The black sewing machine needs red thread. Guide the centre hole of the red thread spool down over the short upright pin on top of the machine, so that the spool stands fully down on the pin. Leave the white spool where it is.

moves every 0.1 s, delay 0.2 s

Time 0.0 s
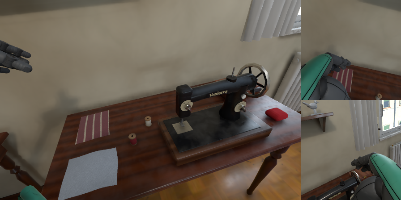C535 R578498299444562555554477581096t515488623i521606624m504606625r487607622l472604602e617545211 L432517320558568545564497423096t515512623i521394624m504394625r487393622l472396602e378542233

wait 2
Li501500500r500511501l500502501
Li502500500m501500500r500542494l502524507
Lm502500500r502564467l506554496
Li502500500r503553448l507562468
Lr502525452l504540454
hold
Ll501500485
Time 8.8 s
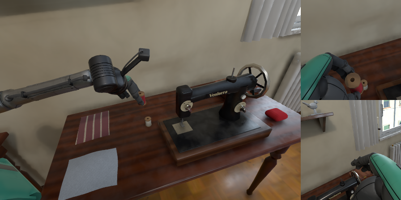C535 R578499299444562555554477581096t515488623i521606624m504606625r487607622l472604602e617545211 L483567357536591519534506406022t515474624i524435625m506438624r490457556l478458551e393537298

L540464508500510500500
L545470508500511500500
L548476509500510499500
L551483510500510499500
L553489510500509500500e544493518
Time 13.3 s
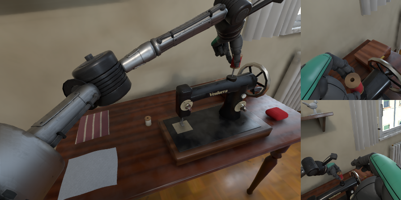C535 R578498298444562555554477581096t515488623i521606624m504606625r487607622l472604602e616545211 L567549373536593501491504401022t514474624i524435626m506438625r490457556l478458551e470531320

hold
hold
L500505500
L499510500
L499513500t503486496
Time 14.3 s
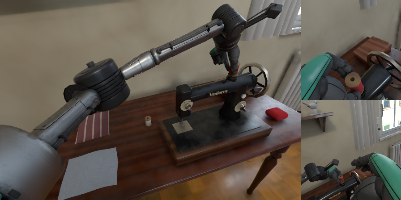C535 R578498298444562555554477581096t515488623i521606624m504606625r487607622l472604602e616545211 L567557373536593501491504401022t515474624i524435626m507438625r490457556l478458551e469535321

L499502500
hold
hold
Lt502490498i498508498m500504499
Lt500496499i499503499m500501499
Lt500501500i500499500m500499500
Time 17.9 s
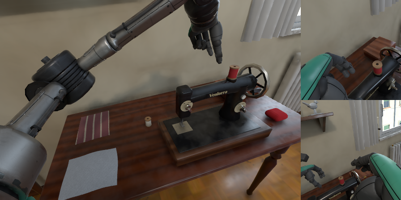C535 R578499299444562555554477581096t515488623i521606624m504606625r487607622l472604602e617545211 L544536359536593501491504401051t515487624i524420626m507420625r490460566l478461559e448530323

hold
hold
hold
hold
hold
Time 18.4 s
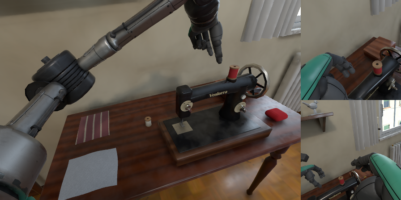C535 R578499299444562555554477581096t515488623i521606624m504606625r487607622l472604602e617545211 L544536359536593501491504401051t515487624i524420626m507420625r490460566l478461559e448530323

done
